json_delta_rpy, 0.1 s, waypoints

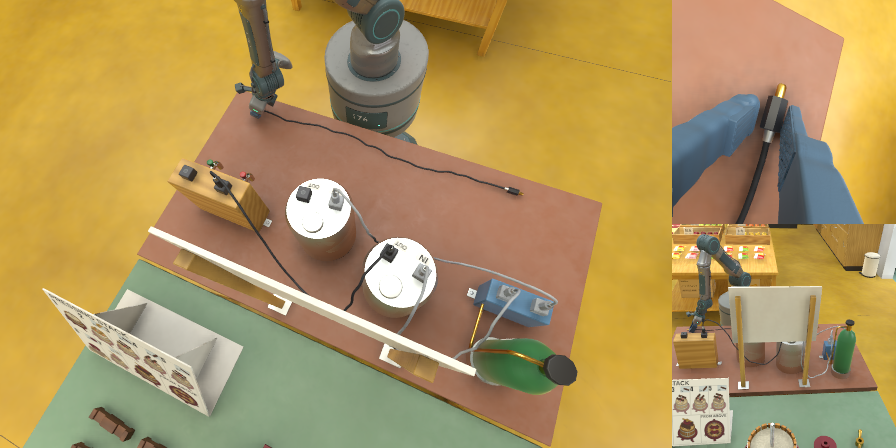R 197 -378 18, -24 -45 -86, -97 17 19, 24. Base. Camera 889 150 980, -31 -16 -94, -23 97 -9

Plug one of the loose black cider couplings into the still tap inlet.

{"arm": {"position": {"x": -0.4, "y": -1.0, "z": -1.2}, "rotation": {"roll": 0.1, "pitch": 0.8, "yaw": 0.0}, "grip": 0.00}, "base": {"forward": -0.2, "left": -0.8, "turn_left": 0.0}}
